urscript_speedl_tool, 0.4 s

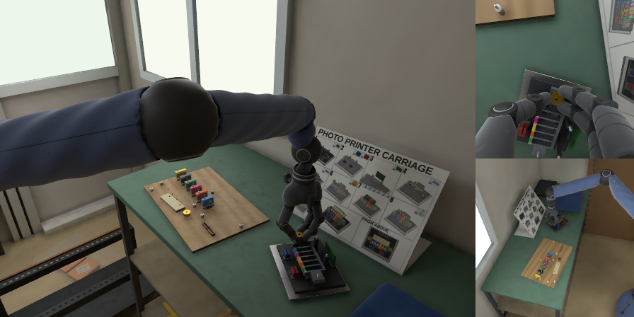R 169 667 801, 0 100 -1, 92 1 39, 11, tips 0 -17 175, 15 16 177, -15 16 177. Base. Camera 736, 0 47 88, 100 1 0

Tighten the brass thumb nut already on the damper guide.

speedl(in_tool([0.002, 0.002, -0.001, -0.01, 0.00, 0.90]), a=5)
rq_move(254)
set_thumb([0.000, 0.000, 0.000])
set_index([0.000, 0.000, 0.000])
set_middle([0.000, 0.000, 0.000])
set_base([0.000, 0.000, 0.000])
